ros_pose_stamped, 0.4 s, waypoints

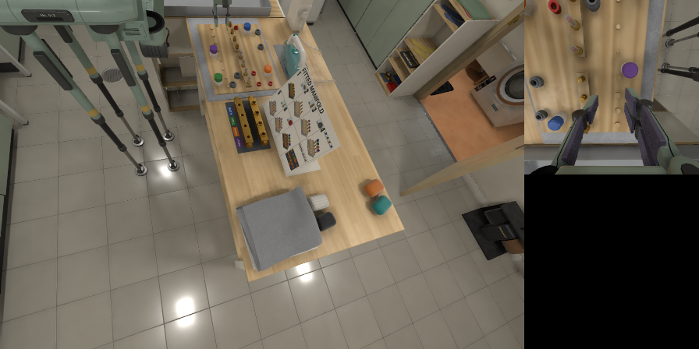R 560 120 173, 0 0 -100, -100 1 0, 43. Base. Camera 315 -983 939, 27 31 -91, 95 -27 19
pose: {position: {x: 0.5600, y: 0.1199, z: 0.1728}, orientation: {x: -0.703, y: 0.711, z: -0.001, w: 0.000}}
gripper: {position: 0.0428}
base: {forward: 0.0000, left: 0.0000, turn_left: 0.000}

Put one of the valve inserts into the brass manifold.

pose: {position: {x: 0.6506, y: 0.1119, z: 0.1113}, orientation: {x: -0.710, y: 0.704, z: 0.001, w: 0.000}}
gripper: {position: 0.0320}
base: {forward: -0.0001, left: -0.0001, turn_left: 0.000}
